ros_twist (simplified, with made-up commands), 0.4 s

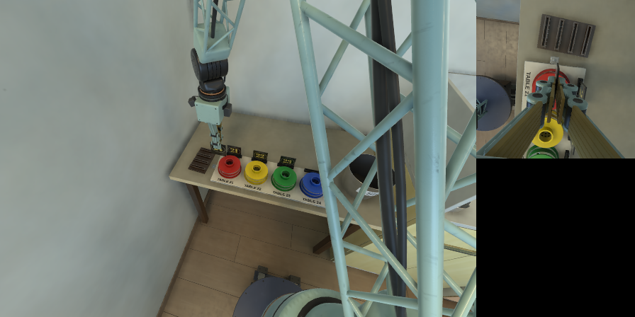R 552 455 174, 1 2 -100, 100 -1 1, 3. Base. Camera 53 230 758, 60 16 -79, 26 -97 0

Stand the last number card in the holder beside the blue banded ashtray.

twist: {linear: {x: 0.007, y: -0.264, z: 0.040}, angular: {x: 0.00, y: 0.01, z: 0.07}}
gripper: {position: 0.000}
cmd_vel: {linear: {x: 0.000, y: 0.000}, angular: {z: 0.000}}
